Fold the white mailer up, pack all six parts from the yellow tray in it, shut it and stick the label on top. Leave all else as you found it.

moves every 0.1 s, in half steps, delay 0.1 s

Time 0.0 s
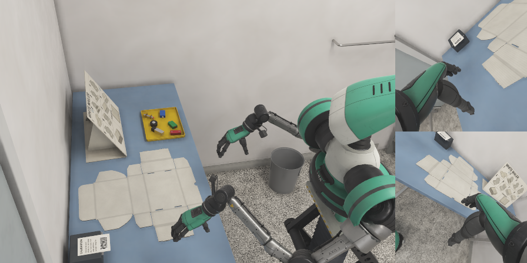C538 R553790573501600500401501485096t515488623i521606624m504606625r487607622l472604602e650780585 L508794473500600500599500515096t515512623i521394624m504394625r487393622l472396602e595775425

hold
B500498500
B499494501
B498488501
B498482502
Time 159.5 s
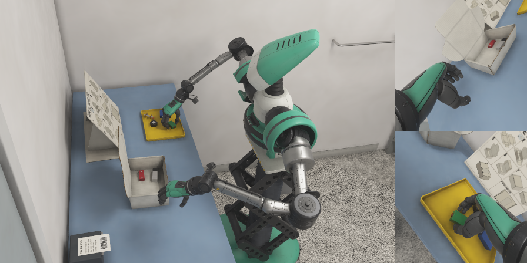C538 R481827671500600500419500442029t515527623i523571625m506571624r490540565l479539558e566736716 L491792507484599506591517463052t515487624i521420625m504420625r487419621l472417609e599754464

Rt504532486i498481495m499482494r500500497l501500498
Rt504532486i498480495m500482494r500500497l500500498
Rt504533485i498479494m500482493l500500498
Rr500500497l500500498
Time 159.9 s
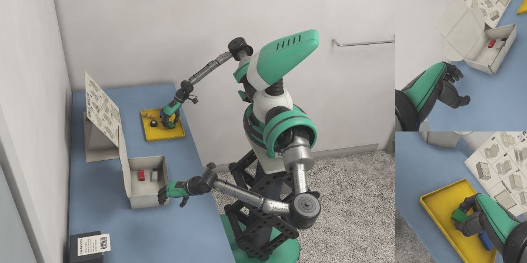C538 R481827670500600500419500442024t515530623i524569625m506569624r490540561l479540555e566736716 L491792507484599506591517463052t515487624i521420625m504420625r487419621l472417609e599754464

R500496500l500501498
R500486500
R500460500r500501498l500501498
R500424500
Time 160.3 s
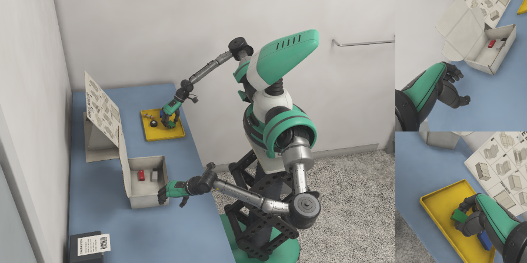C538 R481825671500600500419500441024t515530623i524569625m507569624r490540559l478541553e567736716 L491792507484599506591517463052t515487624i521420625m504420625r487419621l472417609e599754464

R501424499
R503456500r500501499l500501499
hold
hold
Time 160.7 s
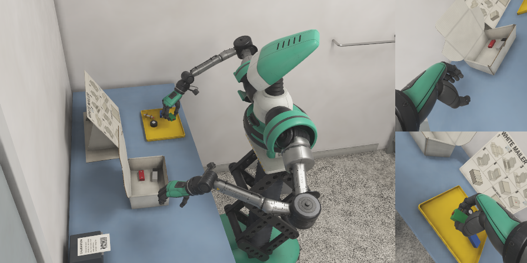C538 R482813671500600500419500442024t515530623i524569625m507569624r490541557l478541551e572734716 L491792507484598506591517463052t515487624i521420625m504420625r487419621l472417609e599754464

Rr499502499
hold
R501498490
R507488448500506500500e496504501
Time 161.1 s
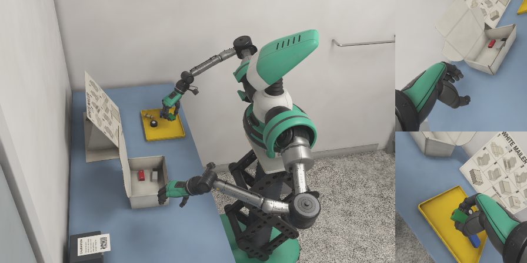C538 R481813671500600500419500442024t515530623i524569625m507569624r490543556l478542551e572734716 L491792507484599506591517463052t515487624i521420625m504420625r487419621l472417609e599754464

R515478400500512500500e483506500
R520472373500514500500e463512497
R522472370500516500500e449514494
R520470370500516500500e428518487
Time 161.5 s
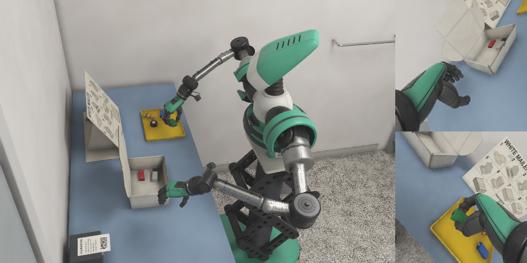C538 R485809650500600500415500448024t515530623i524569625m507569624r490543556l478542551e568735716 L491792507484599506591517463052t515487624i521420625m504420625r487419621l472417609e599754464

R521472371500516500500
R518470371500516500500
R514474373500516500500
R487480377499516501500e366524431
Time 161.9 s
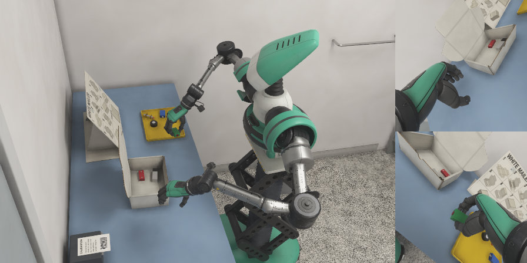C538 R489803624500600501409500458024t515530623i524569625m507569624r490543556l478542551e550740712 L491792507484599506591517463052t515487624i521420625m504420625r487419621l472417609e599754464

R459486383497516500500
R438490387500516500500
R432494387500514500500
R429496387499514504500
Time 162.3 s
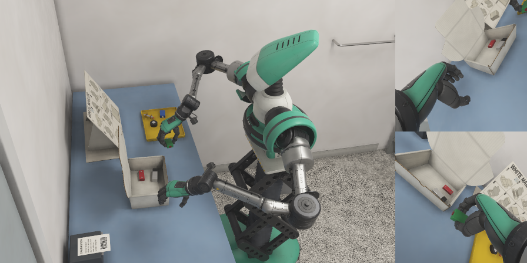C538 R480801599500600501405500469024t515530623i524569625m507569624r490543556l478542551e523745694 L491792507484599506591517463052t515487624i521420625m504420625r487419621l472417609e599754464

R430502388497514506500e428510383
R432508390497512511500
R432512390496510516500
R432518390496510516500
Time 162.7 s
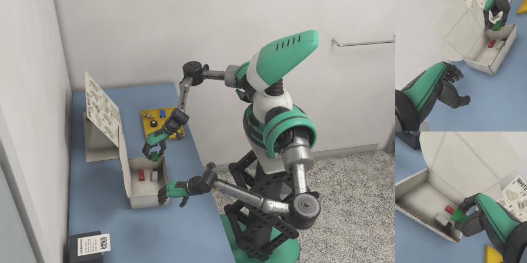C538 R466802576495600500403495478024t515530623i524568625m507569624r490543556l478542551e508747670 L491792507484599506591517463052t515487624i521420625m504420625r487419621l472417609e599754464

R436524397496510518500
R460548435496506518500e494524426
R486576477496502518500t505534484e506534472
R497588503497500514500e510540493
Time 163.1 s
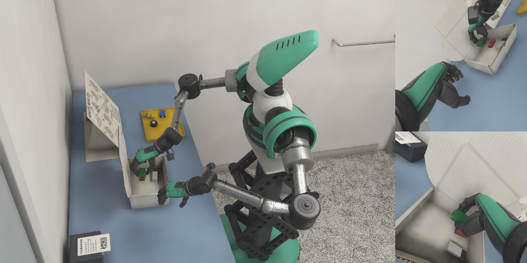C538 R455809558484599498403484484024t515530623i524568625m507569624r490543556l478542551e504752648 L491792507484599506591517463052t515487624i521420625m504420625r487419621l472417609e599754464

R503588506e510540493
R501568504
R499544501
R499520501
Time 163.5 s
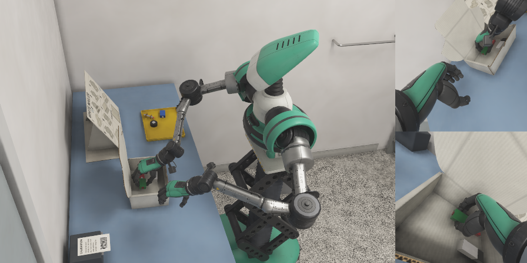C538 R456825558479598497404479484024t516530623i524569625m507568624r490543556l478542551e505759646 L491792507484599506591517463052t515487624i521420625m504420625r487419621l472417609e599754464

hold
hold
hold
Rt504527489i498485495m499487495
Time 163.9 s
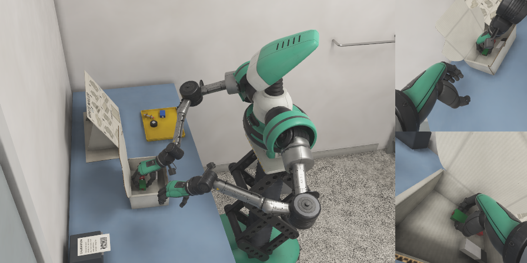C538 R455826559479598497404479484024t516530623i524569625m507568624r490543556l478542551e506761646 L491792507484599506591517463052t515487624i521420625m504420625r487419621l472417609e599754464

Rt501509498i499495499m500495499
Rt500499500i500501500m500501500
Rt500499500i500501500m500501500
Rt500499500i500502500m500502500
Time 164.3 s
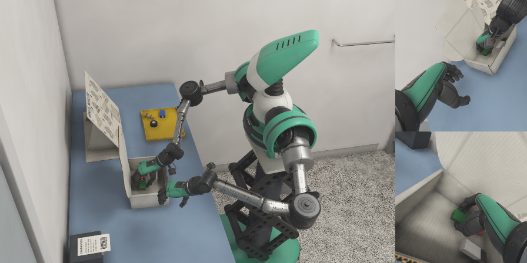C538 R455826559479598497404479484027t516528623i524570625m507570625r490543556l478542551e506761646 L491792507484599506591517463052t515487624i521420625m504420625r487419621l472417609e599754464

Rt500498500i500502500m500502500
R500496500t500497500i500502500m500502500
R500468500
R500432500t500497500
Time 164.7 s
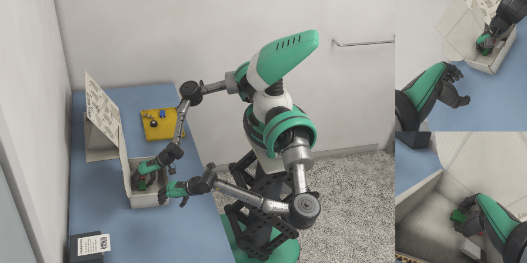C538 R455826559479598497404479484032t516526623i524573625m507573625r490543556l478542551e506760646 L491792507484599506591517463052t515487624i521420625m504420625r487419621l472417609e599754464

R500400500501500493500t500496500i500499500r500499502l500499501e487452513
R503390508501500484500t500493501i500502500m500503500r500498506l501498505e487442516
R523416551503502480500t500493501i500504500m500504500r500499505l500498504e497454554
R545452599503506480500i500503501m499503501r501497504l501499506e512472593
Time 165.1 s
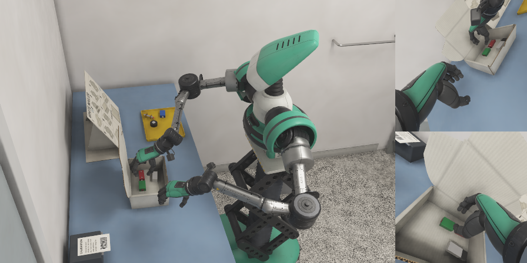C538 R456806560486599497402485484038t516521624i524574625m507574625r490541560l478540554e504752649 L491792507484599506591517463052t515487624i521420625m504420625r487419621l472417609e599754464

R560476627503506480500t500492500i500507500m499507500r500498504e526482616
R558480631504508482500t500497500i500502500m500502500l501499504e536482617
R538492637503510486500t500494500i500506500m500505500r500500502l500500502e548484616
R516502640501512493500m500503500r500501501l500500501e561488614
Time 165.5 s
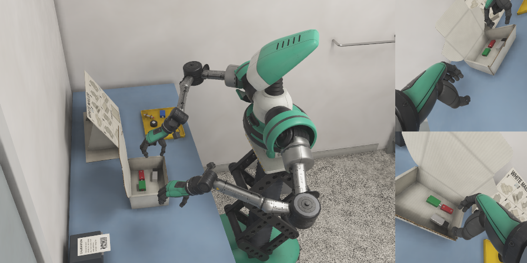C538 R468800585498600500401498488050t515514624i524579625m506580625r490539564l479539559e508747670 L491792507484599506591517463052t515487624i521420625m504420625r487419621l472417609e599754464

R502508643501512496500r500501501e572488609
R495512644501512499500r500501501e581488600
R486516644501510499500e585488587
R482522643501508499500e586488575
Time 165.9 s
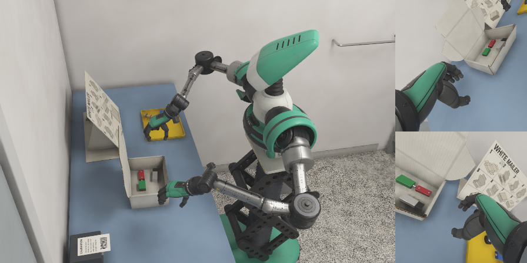C538 R467802615499600500400499497057t515511624i524583626m506583625r490540565l478539559e522745693 L491792507484599507591517463052t515487624i521420625m504420625r487419621l472417609e599754464

R478522641501508499500e584482563
R478522641500510500500
R479522640500510500500
R479522640500510500500
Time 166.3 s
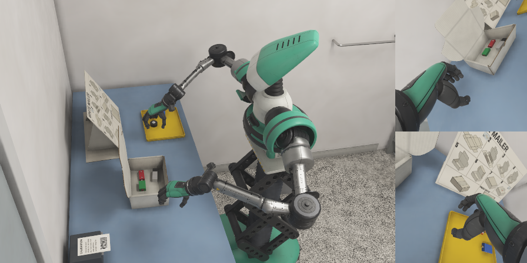C538 R462807644500600500400500503057t515511624i524583626m506583625r490540566l479539559e539742707 L491792507484599506591517463052t515487624i521420625m504420625r487419621l472417609e599754464

R479522640500508500500
R479520632500508500500
R486512585
R496504533
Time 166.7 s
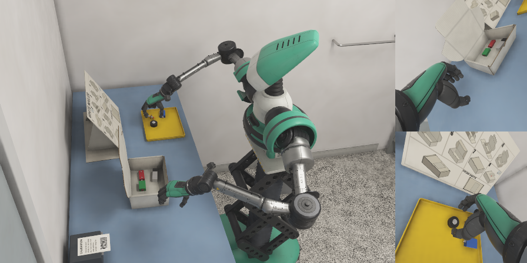C538 R458811672500600500400500509057t515511624i524583626m506583625r490540566l479539559e552740713 L491792507484598506591517463052t515487624i521420625m504420625r487419621l472417609e599754464

hold
hold
hold
hold
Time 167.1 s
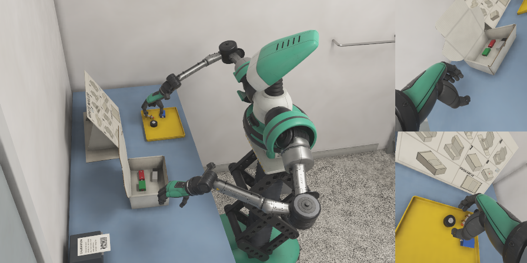C538 R458812673500600500400500509057t515511624i524583626m506583625r490540566l479539559e553739713 L491792507484599506591517463052t515487624i521420625m504420625r487419621l472417609e599754464

R499540501
R499578504
R500580503
R500554500t500503500i500498500m500497500
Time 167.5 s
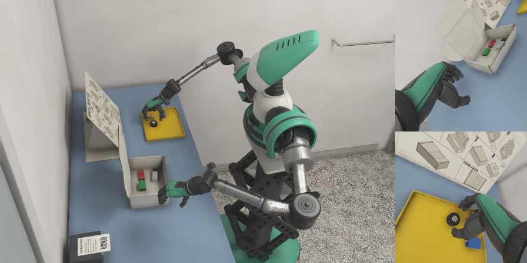C538 R458822674501600500400501509057t515511624i524583626m506583625r490540566l479539559e551741712 L491792507484599506591517463052t515487624i521420625m504420625r487419621l472417609e599754464

R501528499t500504500i500499500m500498500
Rt500516498i499493499m500493499r500500498l500500498
R500502500t500502500i500497500m500498500r500500501l501500500
R500502500t500509499i500494499m500495499r500500499l501500500
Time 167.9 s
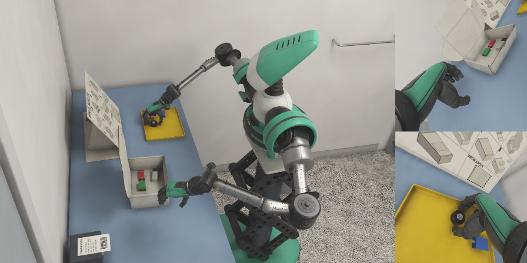C538 R458827674500600500400500509044t515520624i523579625m506578625r490540565l478539559e549742711 L491792507484599506591517463052t515487624i521420625m504420625r487419621l472417609e599754464

Rt501520496i499488499m500488498r500501498l500500498
Rt503535489i498480496m500481495r500500497l500500497
Rt504535486i498480495m499482494r500500497
Rt504536485i498477494m499482494r500500497l501501498
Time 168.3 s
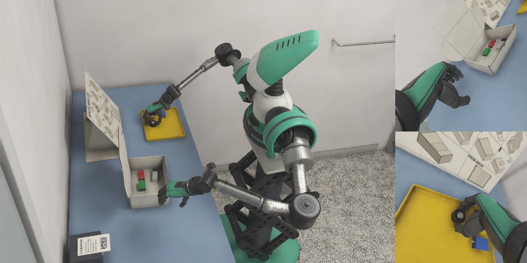C538 R457827674500600500400500509031t515526623i523574625m506571624r490540563l479539557e549742711 L491792507484599506591517463052t515487624i521420625m504420625r487419621l472417609e599754464

Rt503528490i498480496m500486496r500500497l501501498
R500500500t502523492i498483496m500488497r500500497l501501498
R500492500t502526491i498482496m500488496r500500497l500500498
R501476501t503531488i498480495m500486495l500500498
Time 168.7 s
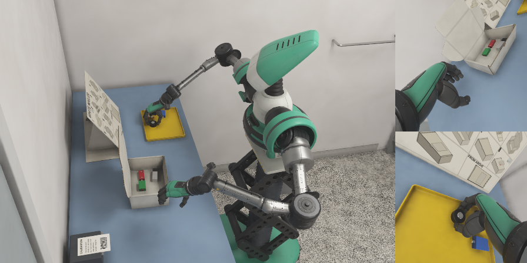C538 R457827674500600500400500509031t515526624i523574625m506570624r490540559l479540554e549742711 L491792507484599506591517463052t515487624i521420625m504420625r487419621l472417609e599754464

R500440500t502525491i499484496m500489496r500501498l500500498
R500416500l500501498
R501436499t503527491i498483496m500488496r499501499
Rt503531488i497481495m500486495r499501499
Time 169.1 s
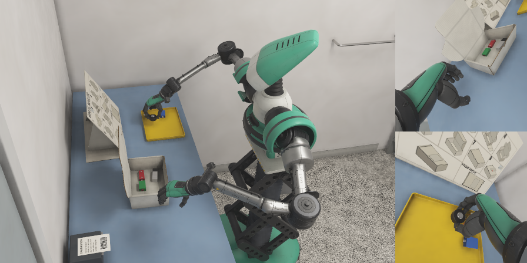C538 R457814674500600500400500509031t515526623i524573625m506570624r491541557l479541552e552740713 L491792507484599506591517463052t515487624i521420625m504420625r487419621l472417609e599754464

R500498500t504535486i497479494m500484494
Rt503528490i498483496m500488496r500501499l500501499
Rt503525491i498484496m500489496r500501499
hold
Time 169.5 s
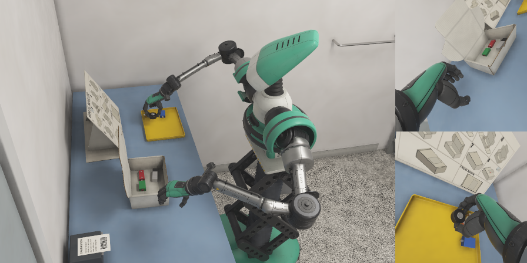C538 R458813674500600500400500509031t515526624i524573625m506570624r490542556l478542551e553740713 L491792507484599506591517463052t515487624i521420625m504420625r487419621l472417609e599754464

R504492470
R513484417500496500500
R520476376500492500500t503527491i498483496m500488496r500501500
R522474361500492500500t503531488i498481495m500486495
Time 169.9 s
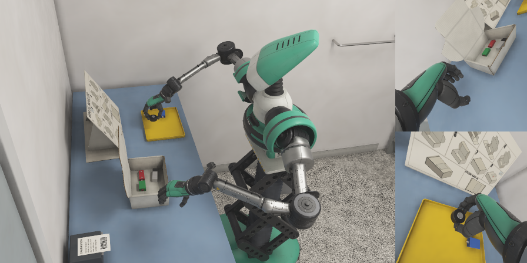C538 R459811663500600500400500507031t515526624i524573625m506570624r490543556l478542550e551740712 L491792507484599506591517463052t515487624i521420625m504420625r487419621l472417609e599754464

R522474361500492500500t504535486i498479494m499484494e438510472
R522474361500490500500t504537485i498478494m499483494e426508461
R521472363500490500500e421508452
R522474364501492499500m500484494e416512442
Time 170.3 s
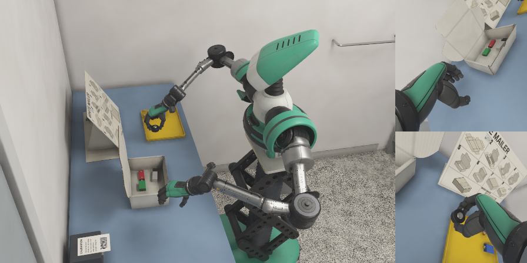C538 R464806634500600500400500501030t515526624i524573625m505570624r490543556l478542550e538742706 L491792507484599506591517463052t515487624i521420625m504420625r487419621l472417609e599754464

R518476363500492500500e415512429
R514480361500490500500e415512415
R510484360500488500500e419512405
R505488359500488500500e425512394
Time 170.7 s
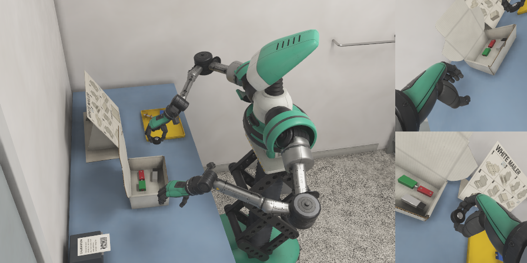C538 R468802606500600501400500494030t515526624i525573625m506570624r490543556l478542550e521745692 L491792507484599506591517463052t515487624i521420625m504420625r487419621l472417609e599754464

R504494360499488499500e435510387
R505502359499490493500t504533486i497479494m500485494e445510380
R508510359500494489500t504534485e456510371
R510512360501494487500t504536484i497478493m500484493e469512364
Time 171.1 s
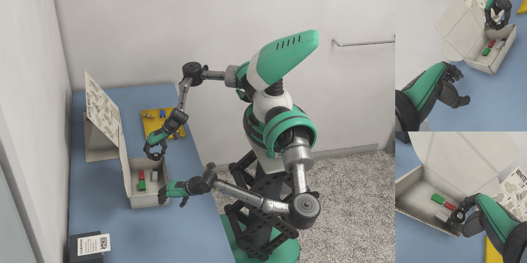C538 R469801576504600501401504487030t515526624i524573625m506570624r490543556l478542550e507747668 L491792507484599506591517463052t515487624i521420625m504420625r487419621l472417609e599754464

R510514360501494487500e483510364
R510516360500494489500m500484494e495510363
R507532391500496489500e505512387
R501560445501498484500
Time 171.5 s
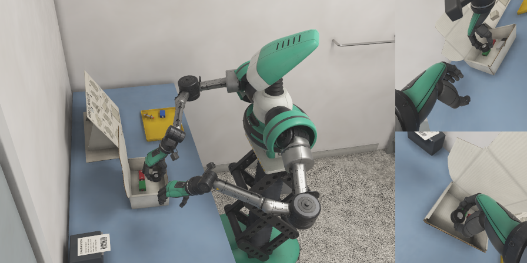C538 R472805548513599503402513483030t515526624i525573625m506570624r490543556l478542550e503749639 L491792507484599506591517463052t515487624i521420625m504420625r487419621l472417609e599754464

R496580490500500486500
R496586504
R497574506
R500552503
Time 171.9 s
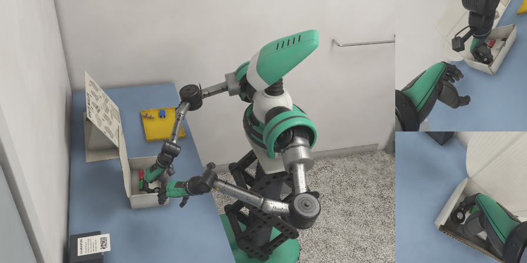C538 R472820544521598504404521483030t515526624i525573625m506570624r490543556l478542550e506756630 L491792507484599506591517463052t515487624i521420625m504420625r487419621l472417609e599754464

R499530501
R500512500t504530489i497481495m499487495
Rt504525491i497484496m500490496
hold
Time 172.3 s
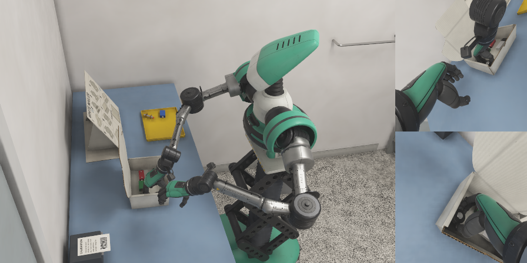C538 R472826544520598503404521483030t515526624i524573625m506570624r490543556l478542550e507759629 L491792507484599506591517463052t515487624i521420625m504420625r487419621l472417609e599754464

hold
Rt501514497i499492499m500495499
Rt499500500i501500500m499500500
Rt499500500i500501500m500501500
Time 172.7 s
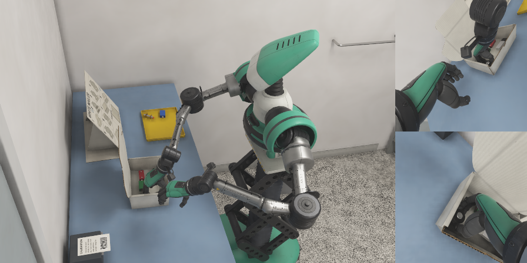C538 R472826544520598503404520483032t516524624i524573625m506569624r490543556l478542550e507759629 L491792507484599506591517463052t515487624i521420625m504420625r487419621l472417609e599754464

Rt500500499i500502500m500502500
Rt500500499i500503500m500503500
Rt500499500i500504500m500503500
R500484500t500499500i500504500
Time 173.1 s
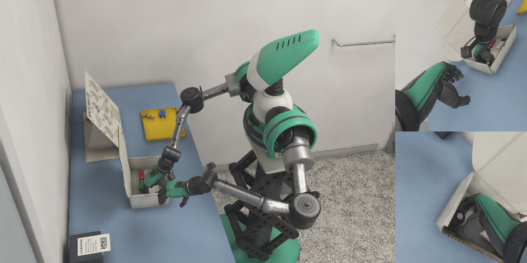C538 R472826544520598503404520483036t515522623i525574625m506572624r490543556l478542550e507759630 L491792507484599506591517463052t515487624i521420625m504420625r487419621l472417609e599754464

R500454500i500505500m500499500
R500418500500500503500t500498500i500501500m500499500r500499502l500499501e487460507
R503392500500500511500i499498500m500500501r500497503l500499503e484448513
R500402531499496516500t500500501i499495501m500500501r500497510l501497509e485454547
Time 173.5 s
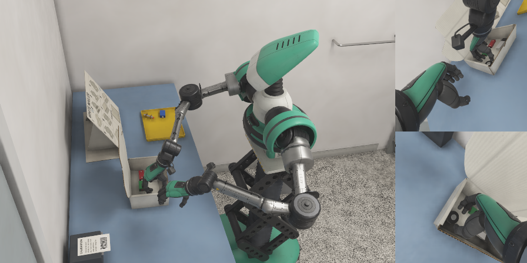C538 R472814544518598503403519483040t515521624i525578625m506572624r490543557l478542551e505755631 L491792507484599506591517463052t515487624i521420625m504420625r487419621l472417609e599754464

R493440583497490514500e489474602
R486472627496484513500t500503500i500495500m500498500e500486644
R483484644496482513500t500504499i500498499m500498499e516490657
R485486646497480511500t500512498i499494499m500493499r500501498l500500499e533488651
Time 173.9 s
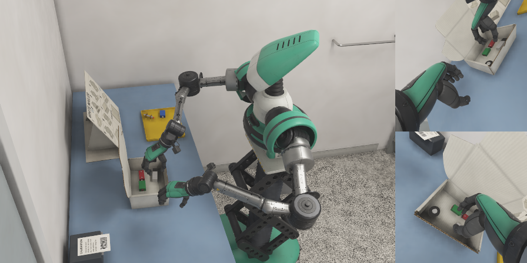C538 R470803562507600501403507475035t515522624i524572626m506572625r490540566l479539559e503749649 L491792507484598507591517463052t515487624i521420625m504420625r487419621l472417609e599754464

R485488643499478510500t499500500i500499500m501500500r500501500l500500501e550488648
R486492641499472507500t500508498i500494499m500496499r500500499l500500499e568486644
R486502641500462503500t500496501i501500500m500501500r500500501l500500501e581486631
R485508643500458500500t501504500i500498500m500497500l500500499e591480619
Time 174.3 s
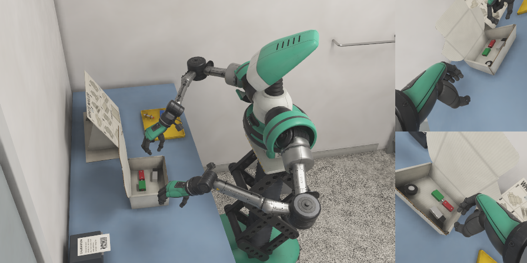C538 R466800591500600500409500458024t515529623i524568625m506568624r490541565l479539559e512746680 L491792507484598507591517463052t515487624i521420625m504420625r487419621l472417609e599754464

R482512643500458500500t501510498i499496499m500494499r500500497l501500498
R481512641500462500500t500497501i500501501m500501501r500500501l501500500
R479514640500468500500i500502501l500500501
R478516639500474500500t499491502r500500502
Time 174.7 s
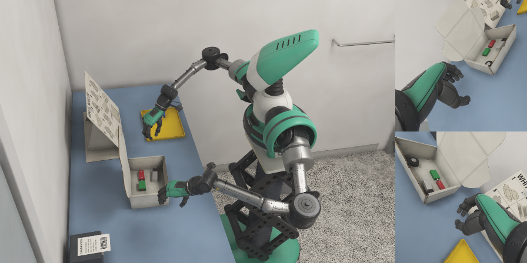C538 R462803620500600500425500434021t516531623i523567625m506566625r490540565l479539558e530743701 L491792507484599506591517463052t515487624i521420625m504420625r487419621l472417609e599754464

R478518639501474499500
R476518640501474499500
R476518640500474500500
R479520640500474500500
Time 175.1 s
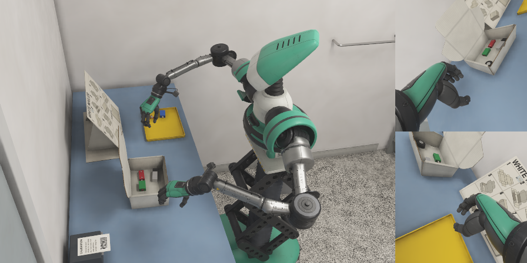C538 R457806649500600500438500422029t515525625i523569626m506569625r490540566l478539560e542742708 L491792507484599506591517463052t515487624i521420625m504420625r487419621l472417609e599754464

R479518637501474501500
R479518637501474501500
R478518639500474500500
R483514608501478499500e460508477
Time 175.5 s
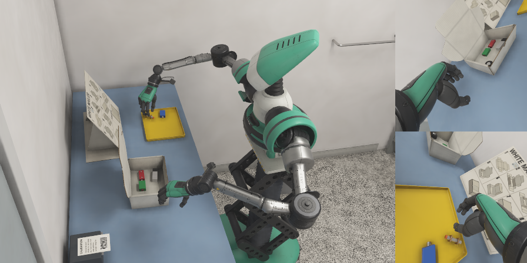C538 R452810678500600499453499412029t515525625i523569626m506569625r490540566l478539560e542743708 L491792507484598506591517463052t515487624i521420625m504420625r487419621l472417609e599754464

R492506554
hold
hold
hold
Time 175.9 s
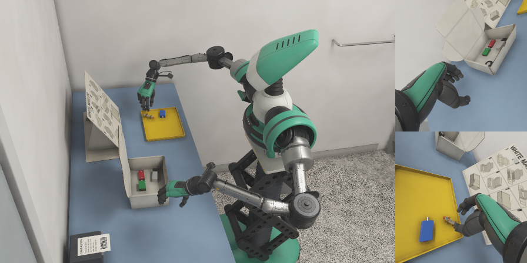C538 R450812689500600500460500408029t515525625i523569626m506569625r490540566l478539560e537744705 L491792507484599506591517463052t515487624i521420625m504420625r487419621l472417609e599754464

R497540508
R494578517500498500500
R496582513
R499556504t500504500i500496500m500497500
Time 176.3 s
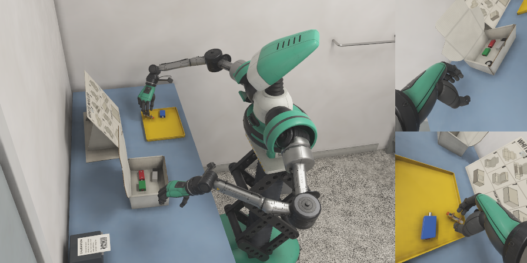C538 R450822691500600500461500408029t515525625i523569626m506569625r490540566l478539560e535747703 L491792507484599506591517463052t515487624i521420625m504420625r487419621l472417609e599754464

R500528500t500505499i500497499m500498499
R500510500t501510498i500495499m500495499r500500498l501500498
Rt500503500i500498500m500499500r500499500l501500500
Rt501509498i500495499m500496499r500500499l500500499
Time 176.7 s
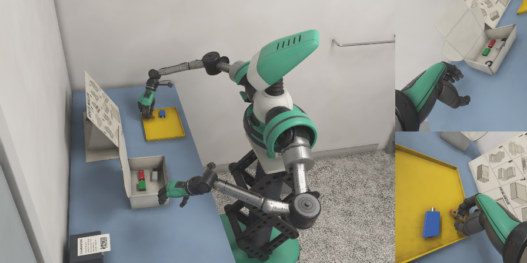C538 R450827691500600500461500408019t515531623i523564625m506565625r490540565l479539559e532750701 L491792507484598506591517463052t515487624i521420625m504420625r487419621l472417609e599754464

Rt502518494i499490497m500491497r500500497l500501498
R500504500t504532485i498483494m499484493l500500497
Rt504532484i497483494m499483492r500500497l501501497
Ri497483494m499483492r500500497l501501498
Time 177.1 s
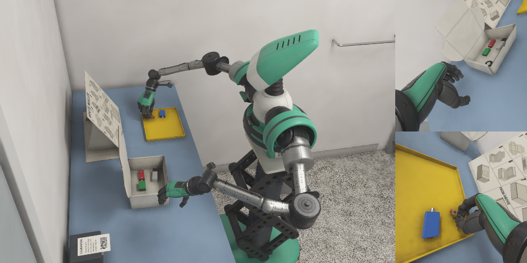C538 R450827691500600500461500408007t517539622i523559624m506562624r490540562l479539556e532750701 L491792507484599506591517463052t515487624i521420625m504420625r487419621l472417609e599754464

R500500500t503530485i497483493l501501498
R500492500t503531484i498482493r500500497l500500498
R500478500t504532483i498480492m498485493l500500498
R500442500t503526488i499483494m498488496r500501497l500500498
